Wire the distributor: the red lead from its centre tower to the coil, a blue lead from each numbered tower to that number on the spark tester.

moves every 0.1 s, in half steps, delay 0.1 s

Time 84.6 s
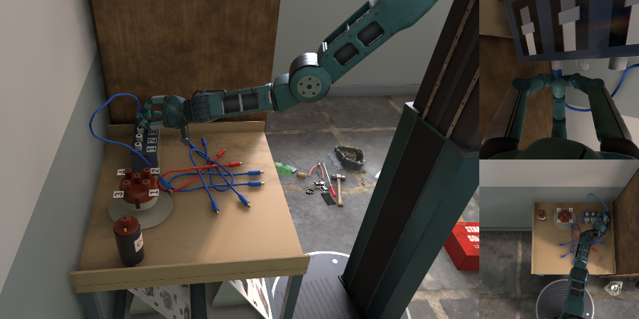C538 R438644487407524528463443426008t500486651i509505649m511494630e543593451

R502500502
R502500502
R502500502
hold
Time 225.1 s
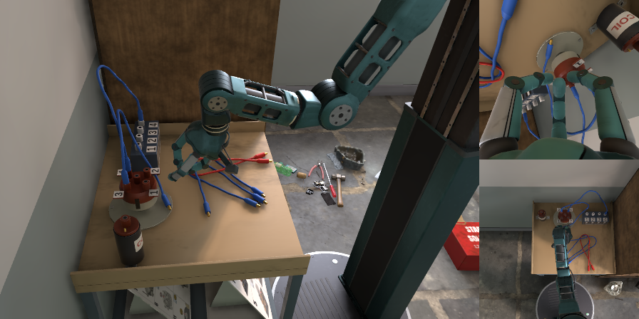C538 R471645426440580496426443464022t500480650i521512652m512493630e556600435

R490550517458508480500t500498501
R488546515464506485500
R488540511471504488500t500499501
R493528507479504493500t500499501
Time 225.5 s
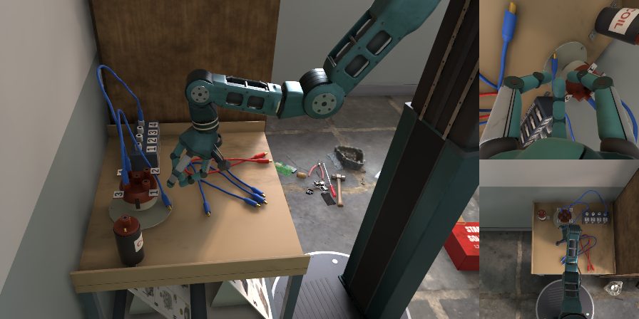C538 R469654428450583476418446484023t500478652i521512652m512493630e550598441

R495518503486502496500
hold
hold
R500500500500500500500
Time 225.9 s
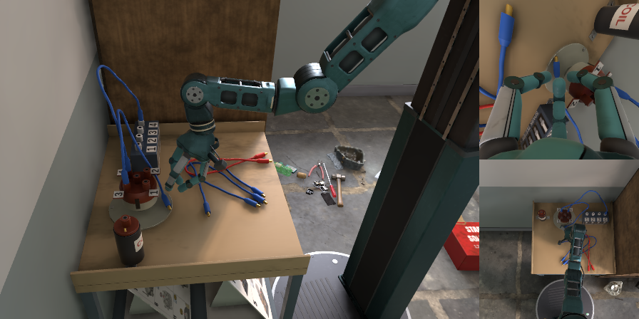C538 R468658429452582470416447490024t500477653i521512652m512493630e547596444

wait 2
R494508499503500496500
R488518498505500493500
R480528495508498489500
R479534493508498489500
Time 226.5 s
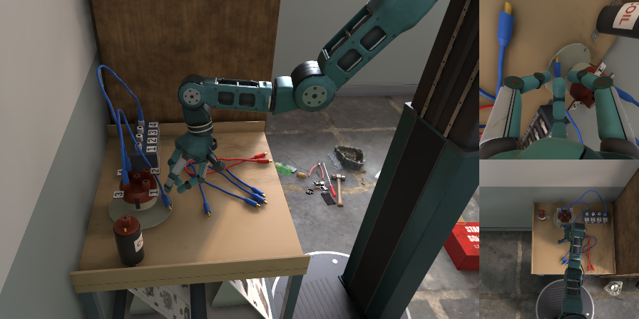C538 R467659429454584471415449489024t500477653i521512652m512493630e544594444

R478530495505500491500
R484524498
R490516499
R498512498
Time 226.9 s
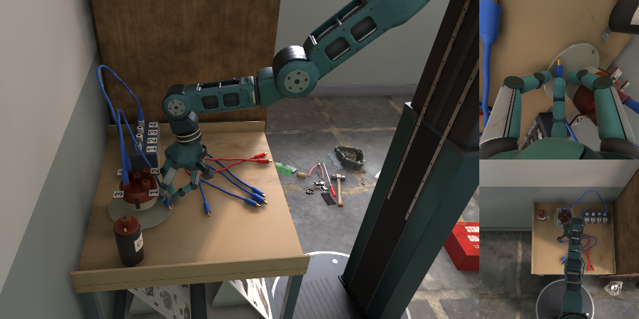C538 R463666428459587474412455487024t500477653i521512652m512493630e533585442

hold
hold
Rt500500499
hold
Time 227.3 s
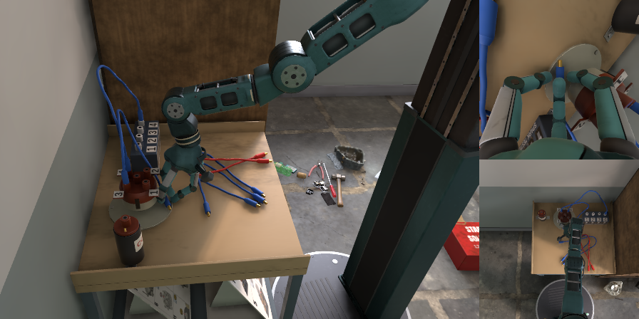C538 R463667428459587474412455487023t500478652i521512652m512493630e532583442

R498500500i492495501
Rt500499501i481489491
Rt500515501i479488489
Ri479488486
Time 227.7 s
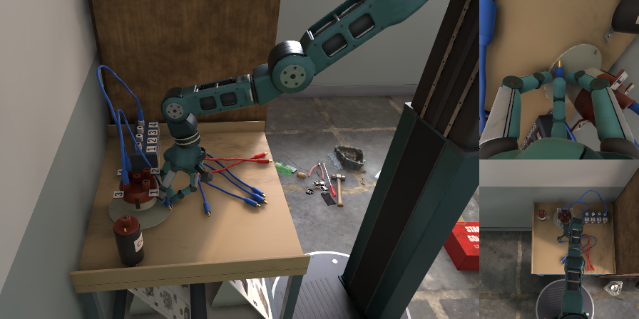C538 R463667428459587474412455487018t500477651i514508652m512493630e532583442

Ri482490486
Ri481489484
Rt500514496i482490484
Rt500515495i485491486
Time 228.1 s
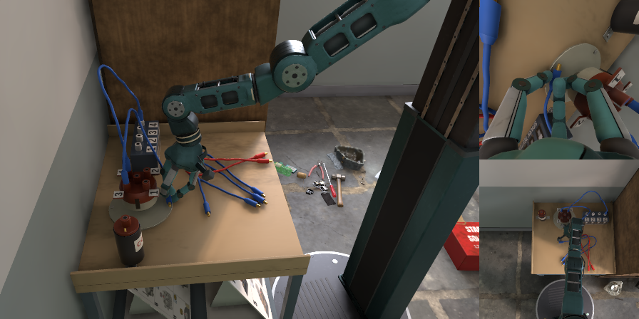C538 R463666428459588474412455487010t500478657i504502646m512493630e532583442

Rt500516494i486492488
R496512497t500517494i488493490
Rt500518493i489493491
Ri490493492
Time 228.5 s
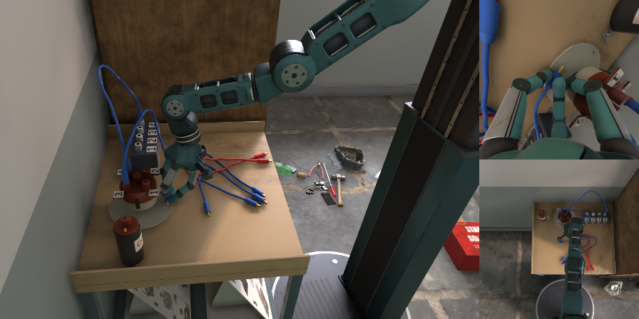C538 R463666428459588474412455487009t500478658i502501644m512493629e531583442

hold
hold
hold
hold
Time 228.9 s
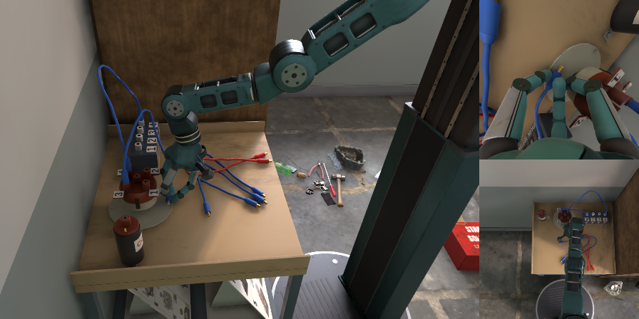C538 R463666428460588474412455487009t500477657i502501644m512493629e531583442

hold
hold
hold
R500510498
